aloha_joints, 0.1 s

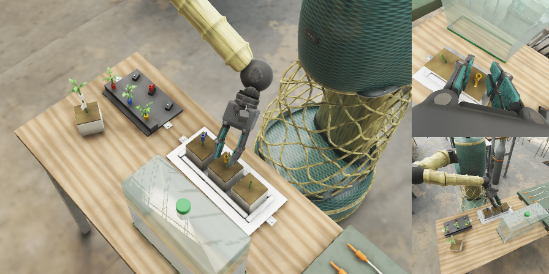R joints 107 17 69 128 40 64 98, 608 191 136, 63 41 -66, 54 -84 -1, 36. Torso joints 587. Camera 973 753 1248, -26 -48 -84, -87 48 -1
[1.866, 0.292, 1.202, 2.228, 0.699, 1.111, 1.709, 0.32, 0.587]

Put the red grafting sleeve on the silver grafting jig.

[1.865, 0.292, 1.201, 2.229, 0.697, 1.112, 1.709, 0.32, 0.587]
